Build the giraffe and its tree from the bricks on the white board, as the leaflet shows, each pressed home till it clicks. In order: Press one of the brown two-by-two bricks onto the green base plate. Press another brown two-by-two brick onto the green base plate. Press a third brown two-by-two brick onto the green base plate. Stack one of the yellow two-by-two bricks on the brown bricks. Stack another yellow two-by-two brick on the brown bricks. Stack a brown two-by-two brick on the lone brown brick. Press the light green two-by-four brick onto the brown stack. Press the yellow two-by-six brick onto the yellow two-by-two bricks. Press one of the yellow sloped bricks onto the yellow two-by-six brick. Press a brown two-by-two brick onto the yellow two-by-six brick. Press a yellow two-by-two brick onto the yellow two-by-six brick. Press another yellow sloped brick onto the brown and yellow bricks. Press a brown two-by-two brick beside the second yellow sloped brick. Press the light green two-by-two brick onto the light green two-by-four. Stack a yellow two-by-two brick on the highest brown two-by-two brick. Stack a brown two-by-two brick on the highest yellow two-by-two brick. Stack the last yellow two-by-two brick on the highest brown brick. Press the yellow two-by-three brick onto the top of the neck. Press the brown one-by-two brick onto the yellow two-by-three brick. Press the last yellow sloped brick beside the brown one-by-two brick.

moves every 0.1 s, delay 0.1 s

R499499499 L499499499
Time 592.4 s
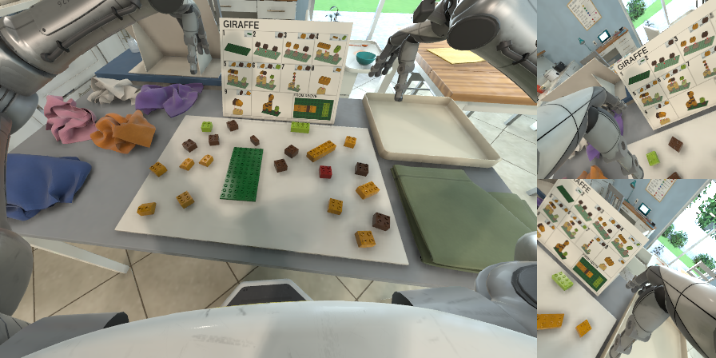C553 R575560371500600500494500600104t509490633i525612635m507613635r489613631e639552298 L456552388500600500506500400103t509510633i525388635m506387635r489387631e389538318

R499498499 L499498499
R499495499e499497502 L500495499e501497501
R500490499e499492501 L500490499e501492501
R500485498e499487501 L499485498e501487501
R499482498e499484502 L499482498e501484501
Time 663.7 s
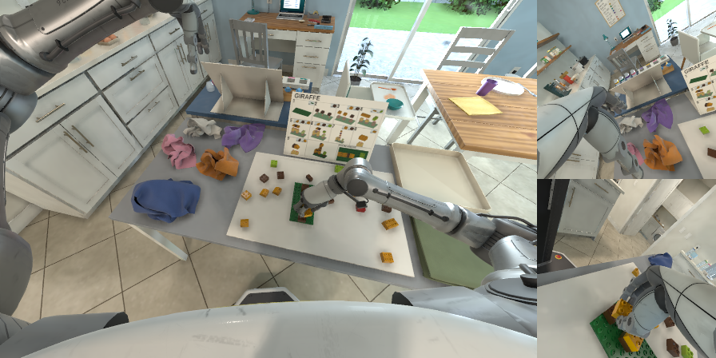C553 R538659331492599507403494478026t515531634i526573635m506573635r489547560e631603280 L456552388500600500506500400103t509510633i525388635m506387635r489387631e389538317

R495503499498523498500t501529489m500485494e493518484
R497507499500514500500t501529489e494515486
R498510499501506500500t501529489
R499508499t501529489
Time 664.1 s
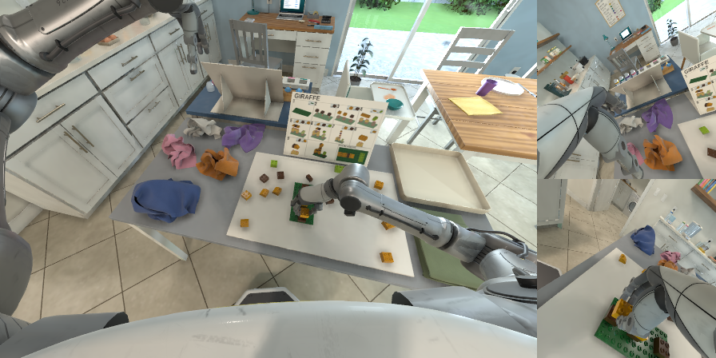C553 R536661332500600499402500518026t515531634i526573635m507573635r489547560e628610274 L456552388500600500506500400103t509510633i525388635m506387635r489387631e389538318

R499504500t501529489
Rt501529489
Rt501529489
Rt501529489
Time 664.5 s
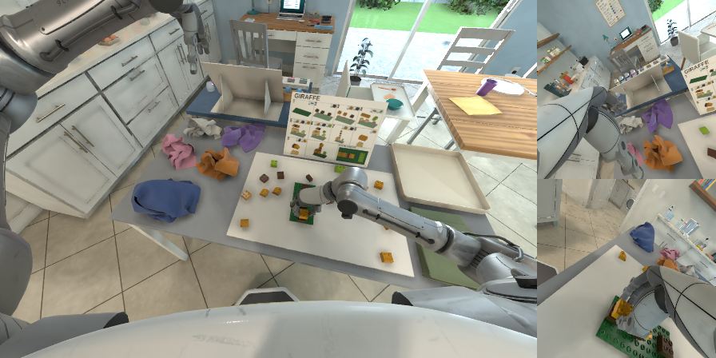C553 R535664332500600500402500519026t515531634i526573635m507573635r489547560e627612273 L456552388500600500506500400103t509510633i525388635m506387635r489387631e389538318

Rt501529489
Rt501529489
Rt501529489
Rt501529489
R499500499500501500500t501529489
R498501499500502500500t501529489
R498502499t501529489
Rt501529489
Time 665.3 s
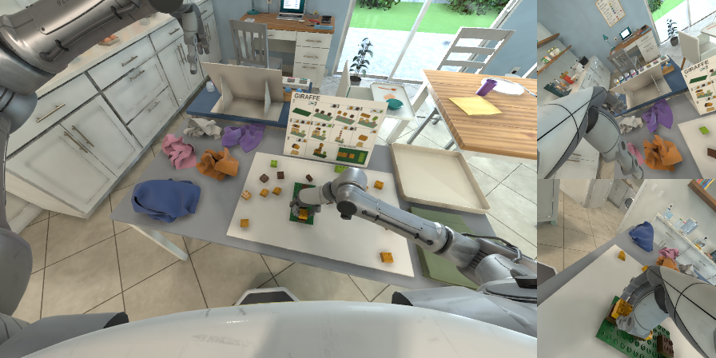C553 R535665332500600500402500521026t515531634i526573635m507573635r489547560e627612273 L456552388500600500506500400103t509510633i525388635m506387635r489387631e389538318

R500500499t501529489
Rt501529489
Rt501529489
Rt501529489
Rt501529489
Rt501529489
Rt501529489
R500500498t501529489
R500500497t501529489
R500501498t501529489
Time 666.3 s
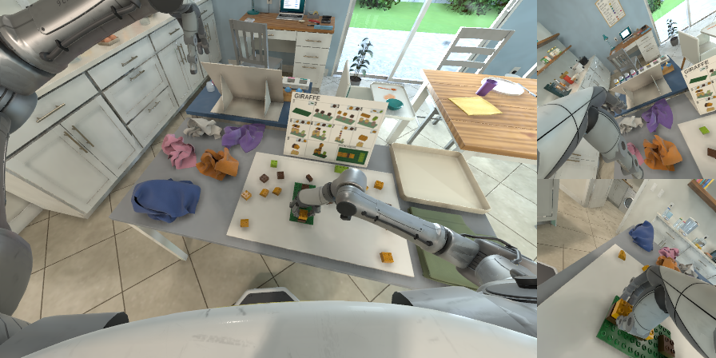C553 R535665332500600500402500521026t515531634i526573635m507573635r489547560e626613272 L456552388500600500506500400103t509510633i525388635m506387635r489387631e389538318

Rt500529489
R499502500t500529489
R498503500t500529489
R499504499t500529489
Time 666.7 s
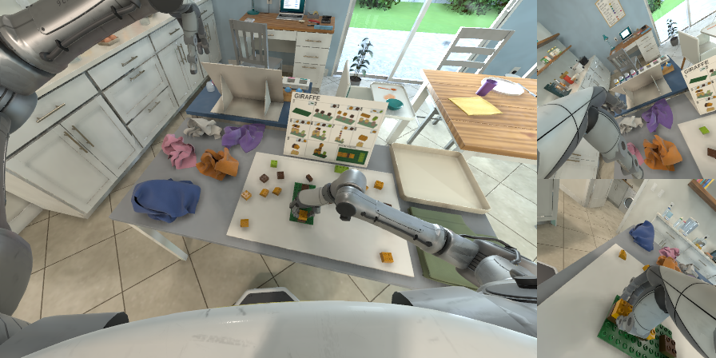C553 R535666332500600500402500521026t515531634i526573635m507573635r489547560e626613272 L456552388500600500506500400103t509510633i525388635m506387635r489387631e389538318

R501505499t500529489
R501507498t500529489
R501508498t500529490
R501507498t500529490
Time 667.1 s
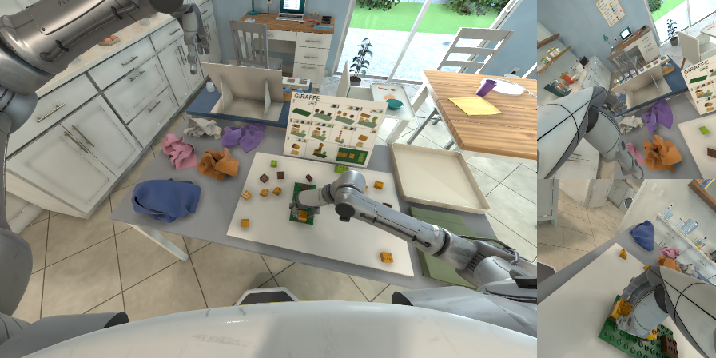C553 R535667332500600500402500521025t515531633i526572635m507573635r489547560e626613272 L456552389500600500506500400103t509510633i525388635m506387635r489387631e389538318

Rt500529489m499485495
Rt500529489
Rt500529490
Rt500522493i498488497m499489496
R501505499t500508498i499496499m500496499
R500503499t500499500i500501500m500501500
R500501499
R500500499i500501500m500501500
R500498499t500500499i500501500
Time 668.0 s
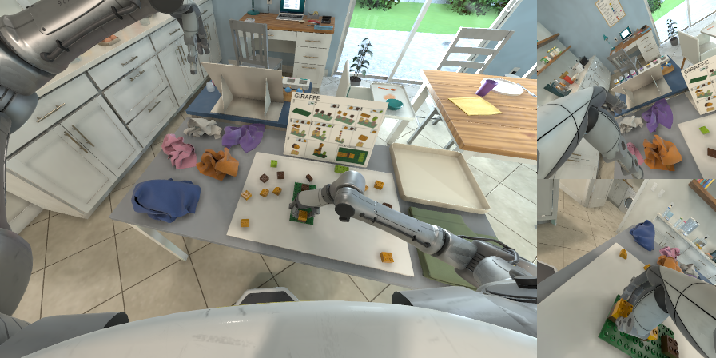C553 R535667332500600500402500521029t515529634i526574635m507574635r489547560e626613272 L456552389500600500506500400103t509510633i525388635m506387635r489387631e389538318

R500495499t500498500i500503500m500503500
R501489499t499492500i500507500m500507500r500499503
R504482500t498490500i500508500m500508500r500499505
R514478501500501500500t499493500i500505500m500505500r500499506
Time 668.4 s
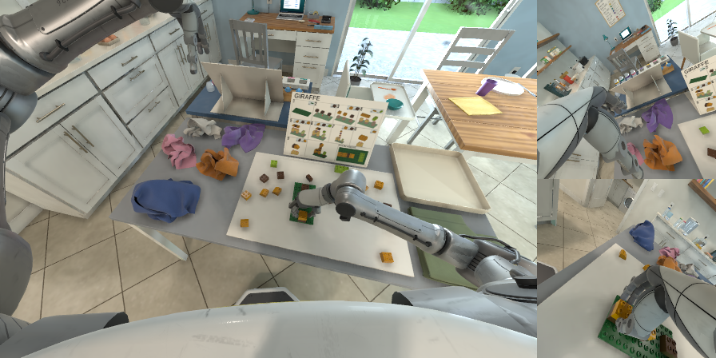C553 R535665332500600500402500521035t515526633i526577635m507577635r489547561e627613272 L456552388500600500506500400103t509510633i525388635m506387635r489387631e389538318

R526478502500502500500i500501500r500499506
R537481504500502500500r500499505
R546485505500503500500r500498504
R555490506500503500500e528465483
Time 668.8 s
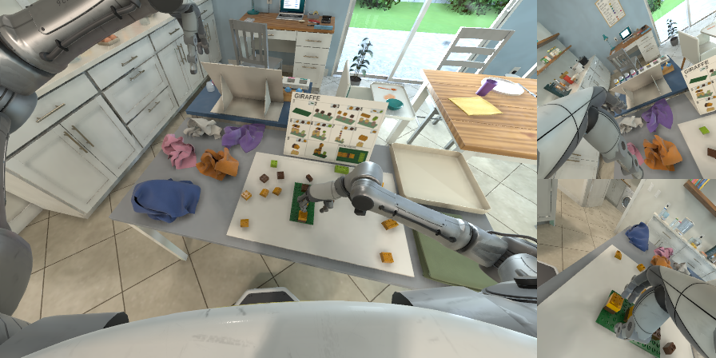C553 R545657333500600500403500523047t514519633i526582635m507583635r489545568e635603270 L456552388500600500506500400103t509510633i525388635m506387635r489387631e389538318

R563494507500503500500r500499502e526463481
R567497508499504500500e523462482
R567501508499504500500e518467484
R567505508500504499500
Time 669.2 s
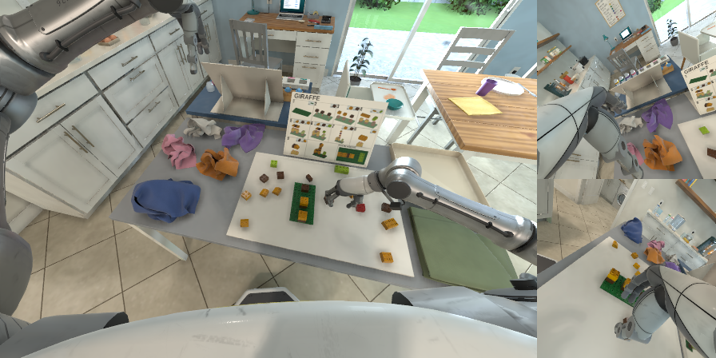C553 R571654336499600500404499528047t514519633i526582635m507583635r489543571e646587262 L456552388500600500506500400103t509510633i525388635m506387635r489387631e389538318

R566509508500504499500
R564512507500504499500t500500501
R560514507500503499500
R553514506500503499500
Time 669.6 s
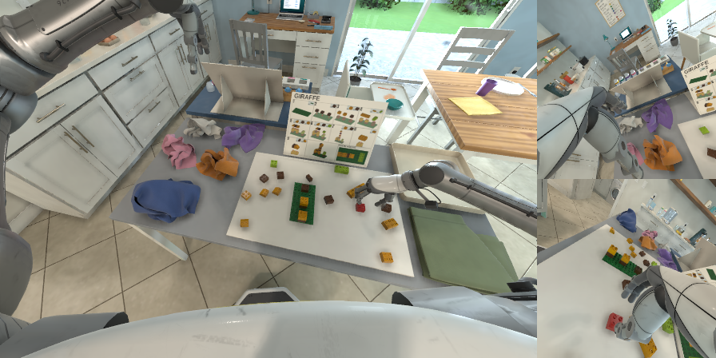C553 R596657340499600500406499533047t514519633i526582635m507583635r489543572e651578256 L456552388500600500506500400103t509510633i525388635m506387635r489387631e389538318

R545513505500503499500
R536512503
R527510502499501499500
R516510501
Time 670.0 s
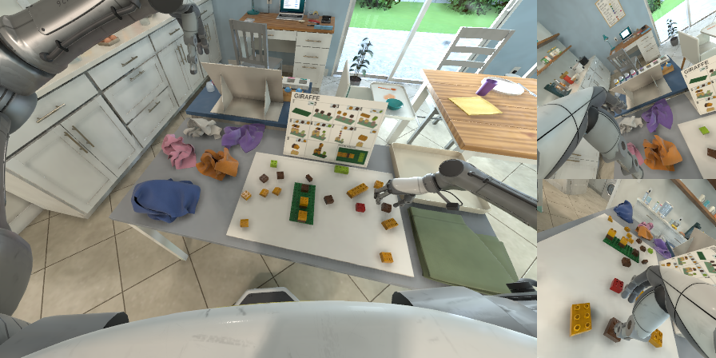C553 R620664343499600500407499537047t513519634i526582635m507583635r489543572e650580255 L456552388500600500506500400103t509510633i525388635m506387635r489387631e389538318

R507509501500501499500
R502507500
R500503499
hold
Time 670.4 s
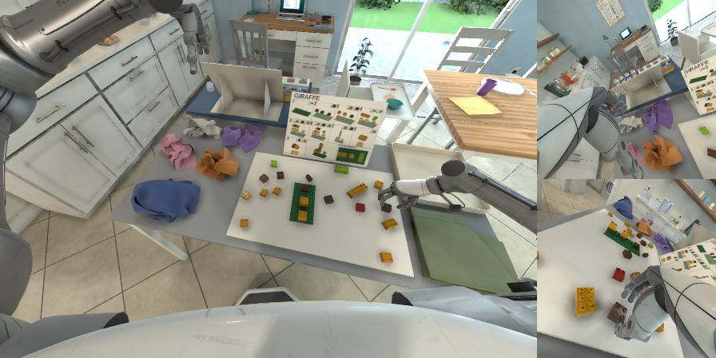C553 R625668343499600500408499538047t513519634i526582635m507583635r489543572e649583257 L456552388500600500506500400103t509510633i525388635m506387635r489387631e389538318

hold
hold
hold
R498505500t500502500i500499501m499499501
R497510501t501506500i500496501m499495501
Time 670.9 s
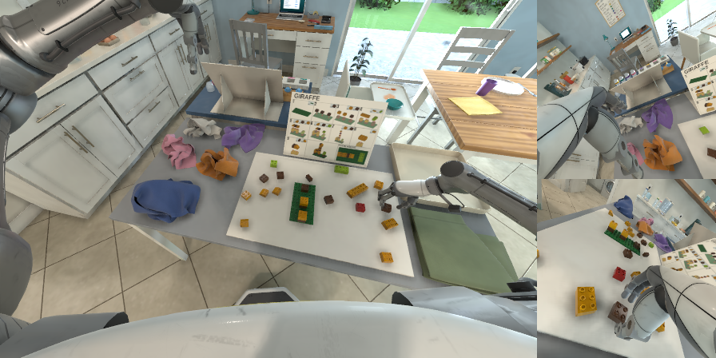C553 R625668343500600500408500538047t513519634i526582635m507583635r489543572e649583257 L456552388500600500506500400103t509510633i525388635m506387635r489387631e389538318

R497510501t501509500i500492500m500492500
R498507500t502511500i500490500m500490500
R499503499t501504500m500494500
Rt501504500i500494500m500495500
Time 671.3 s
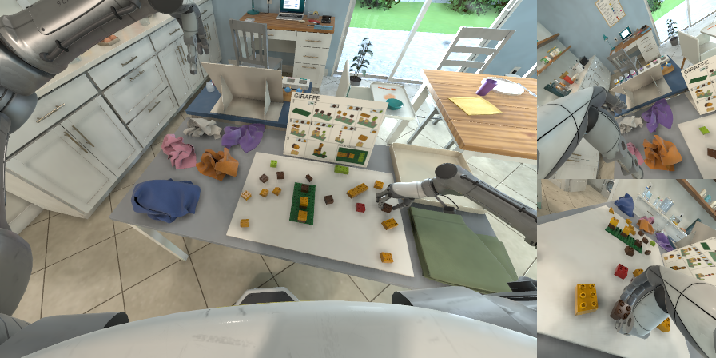C553 R624673344500600500408500538031t515527634i526575636m507575636r489543572e647587258 L456552388500600500506500400103t509510633i525388635m506387635r489387631e389538318

Rt500506499i499496499m500497499r500500499
Rt502519494i498491497m500492496r500500497
R500499499t503530489i498486495m499487494
R499496499t503530489r500500497
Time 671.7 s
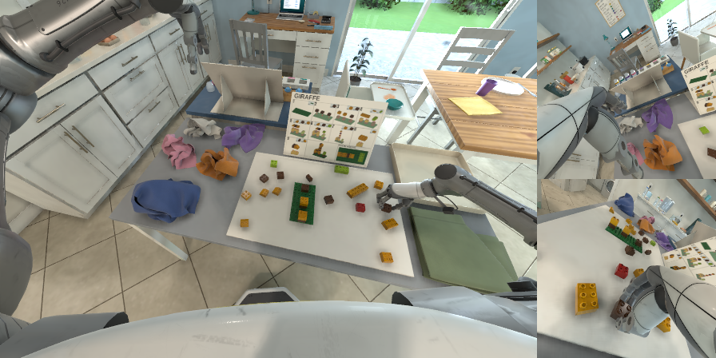C553 R624673344500600500408500538027t515529635i526572636m507573636r489543571e647587258 L456552388500600500506500400103t509510633i525388635m506387635r489387631e389538318

R497488500t503530489i498485495m499486494r500500497
R494481501t503530489i498484495r500500497
R483478503500499500500t503530489r500500497
R470478507500498500500t503529489r500500497
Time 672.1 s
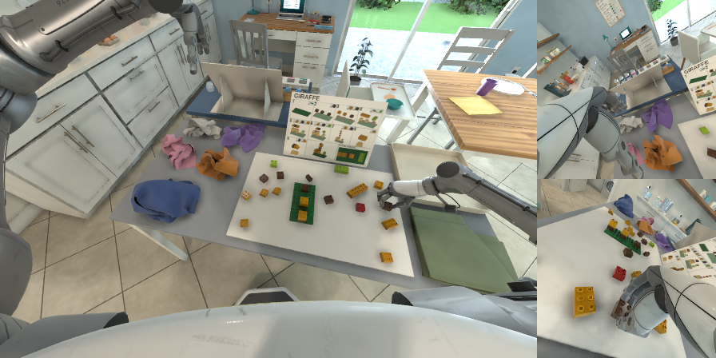C553 R623669344500600500408500538026t515530634i526572635m507572635r489544567e648584257 L456552388500600500506500400103t509510633i525388635m506387635r489387631e389538318

R456476512500497500500t502529490i498485496r500501497e499494515
R445475515500496500500t502528490m500487495r500501497
R436480516500496500500t502527490
R431486517501496501500t502527490i498486495r500501498
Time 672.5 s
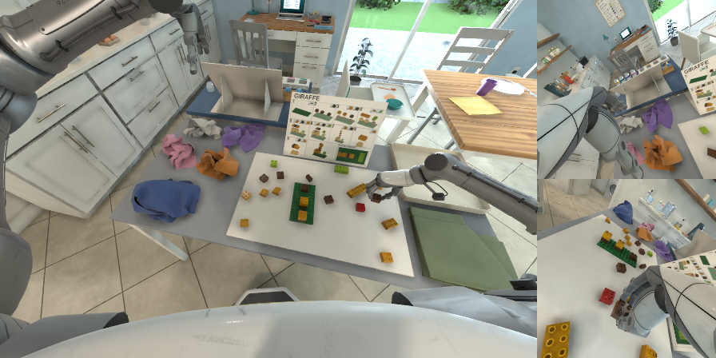C553 R609661348500600500406500535026t515530634i526572635m507572635r489544563e648582263 L456552388500600500506500400103t509510633i525388635m506387635r489387631e389538318

R430492518501495501500t502526491i498487496m499488496
R429496519500495501500t502525492r500501499
R430501519500495500500t502525491r500502499
R433505517501496500500t502526491
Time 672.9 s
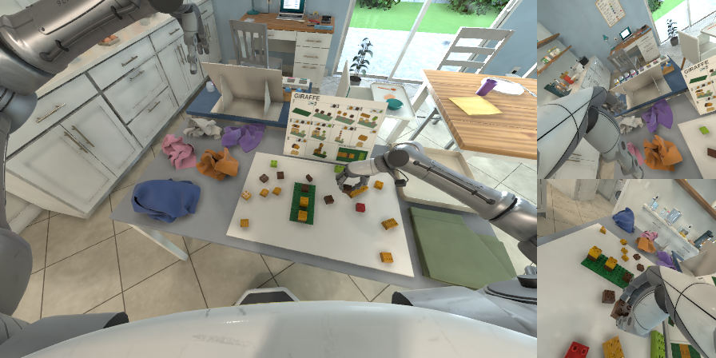C553 R577656357500600499404500528026t515530634i526572635m507572635r489545561e640590276 L456552388500600500506500400103t509510633i525388635m506387635r489387631e389538318

R440507515501496501500t502525491
R449508512501496501500t502525491
R458508510t502525491
R468508507501498500500t502525491
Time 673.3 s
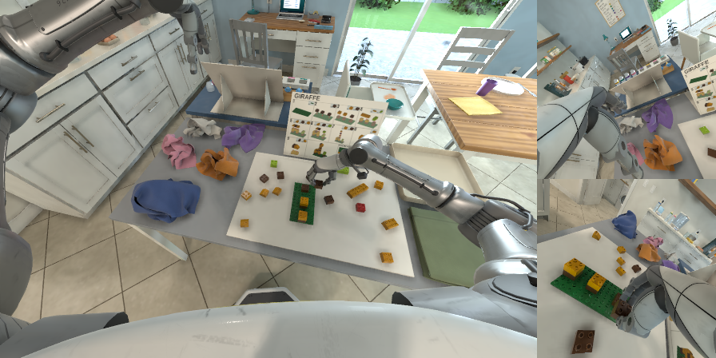C553 R551659364500600499402500522026t515530634i526572635m507572635r489547560e626600290 L456552388500600500506500400103t509510633i525388635m506387635r489387631e389538317

R482510504t502525491
R491511501t502526491
R497508500t502526491m499488495
R499503500t502526491
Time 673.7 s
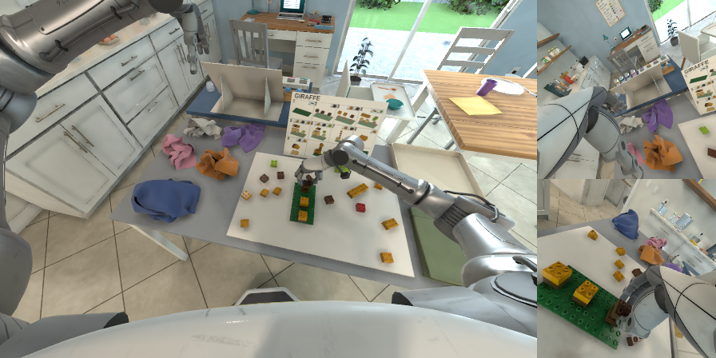C553 R542664367500600499402500520026t515530634i526572635m507572635r489547560e619604295 L456552388500600500506500400103t509510633i525388635m506387635r489387631e389538317

Rt502526491
Rt502526491
Rt502527491i498486496
Rt502527491
Rt502527491
Rt502527491
Rt502527491
Rt502526491
Rt502526491
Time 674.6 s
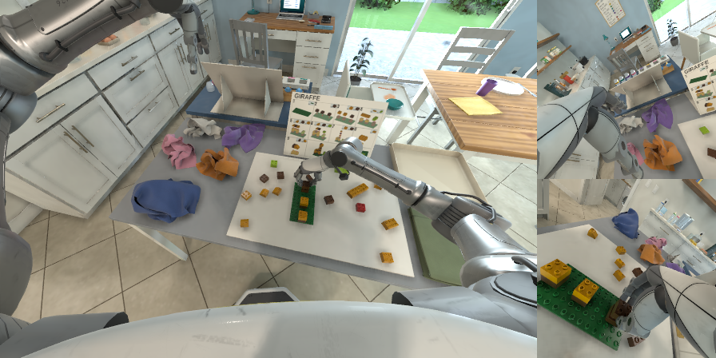C553 R542665367500600500402500520026t515530634i526572635m507572635r489547560e619605295 L456552388500600500506500400103t509510633i525388635m506387635r489387631e389538317

R500499498t502526491
Rt502527491
R500499499t502527491
Rt502527491
Rt502526491
R500499499t502526491
R501500498500501500500t502526491
Rt502527491
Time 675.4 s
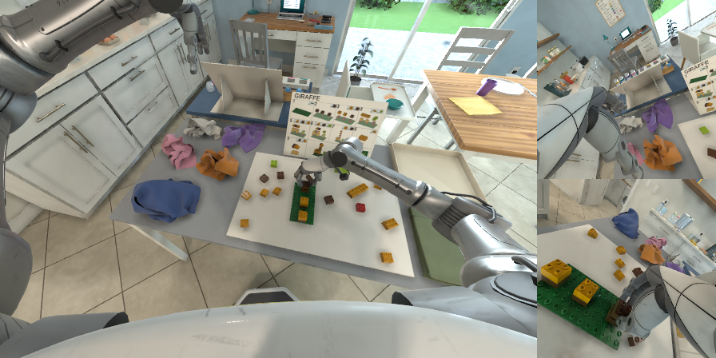C553 R542665367500600500402500520026t515530634i526572635m507572635r489547560e619605295 L456552388500600500506500400103t509510633i525388635m506387635r489387631e389538317

R500500498t502527491
R499501500t501527491
R498502500t501526491
R498503500t501526491
